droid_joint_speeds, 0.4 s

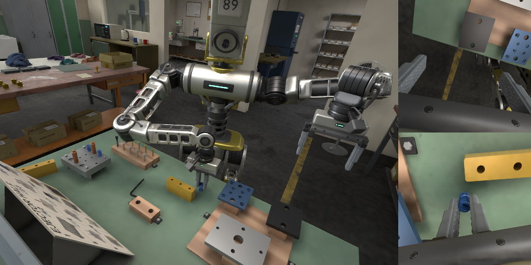R joints 61 15 -85 111 -118 96 102, 308 10 46, 0 1 -100, -16 -99 -1, 16. L joints 142 71 -125 112 110 -98 22, 365 340 292, 0 0 -100, -26 -97 0, 110. Torso joints 468. Base. Camera 903 95 590, -86 -17 -47, -23 97 9

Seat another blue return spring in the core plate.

[0.38, 0.44, 0.13, 0.45, 0.48, 0.08, 0.64, 1.00, 0.00, 0.00, 0.00, 0.00, 0.00, 0.00, 0.00, 0.00, 0.001, 0.000, 0.000, 0.000]
